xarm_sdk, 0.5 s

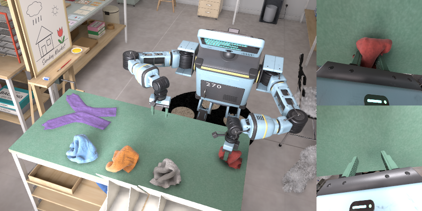R 405 -298 931, -1 1 -100, 9 -100 -1, 67. L 497 115 841, 1 0 -100, -99 11 -1, 35. Base. Camera 1631 71 2019, -75 -23 -63, -32 95 4
right.set_servo_cartesian([405.1, -297.6, 930.7, -179.6, 0.8, 5.3])
right.set_gripper_position(515)
left.set_servo_cartesian([497.2, 114.8, 840.7, -179.2, 0.1, -96.2])
left.set_gripper_position(268)
base.move(0.0, 0.0, 0.0)

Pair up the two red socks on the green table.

right.set_servo_cartesian([405.0, -297.6, 930.8, -179.6, 0.8, 5.3])
left.set_servo_cartesian([475.3, 124.7, 905.2, -179.7, 0.1, -96.2])
left.set_gripper_position(265)
